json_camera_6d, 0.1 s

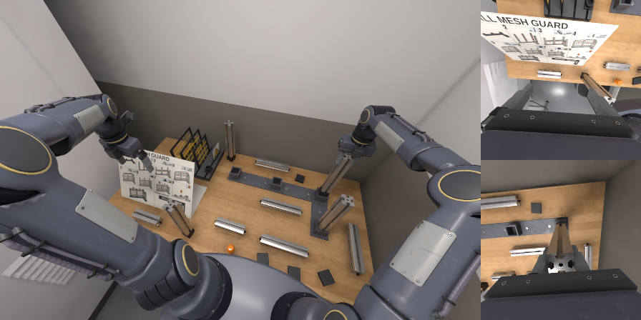R 430 10 712, 0 66 75, 95 23 -20, 40. L -371 16 612, 0 66 75, 95 23 -20, 110. Base. Camera 840, 0 -66 -75
{"right": {"position": [0.430, 0.010, 0.712], "rotation": [0.304, -0.717, 0.627, 0.953, 0.230, -0.199], "gripper": 0.040}, "left": {"position": [-0.371, 0.016, 0.612], "rotation": [0.305, -0.714, 0.630, 0.952, 0.228, -0.202], "gripper": 0.110}, "base": [0.000, 0.000, 0.000]}

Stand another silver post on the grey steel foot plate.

{"right": {"position": [0.430, 0.012, 0.714], "rotation": [0.304, -0.717, 0.627, 0.953, 0.228, -0.201], "gripper": 0.030}, "left": {"position": [-0.370, 0.016, 0.612], "rotation": [0.305, -0.715, 0.629, 0.952, 0.229, -0.202], "gripper": 0.110}, "base": [0.000, 0.000, 0.000]}
